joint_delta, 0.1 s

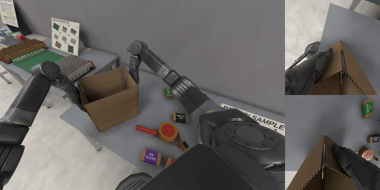R joints 60 32 -35 67 76 -107 117, 548 -211 229, -3 88 -48, -13 -48 -87, 24, tips 55 104 74, 26 137 105, 5 148 107, -13 138 105, -36 114 95. L joints 68 6 -48 57 71 -97 131, 556 -44 228, -9 -87 -48, 9 -49 87, 24, tips 56 -104 74, 26 -137 105, 4 -148 107, -16 -137 105, -35 -116 93. Torso joints 338. Base. Head -32 46. Camera 69 -45 670, 58 -37 -73, -53 -85 1

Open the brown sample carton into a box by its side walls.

R562466420351547486444498i500500499m500500500r499505494l499496502 L520467487392547492497501t500500500i500495494m500500500r503506506l501507506 B500500500 E501500
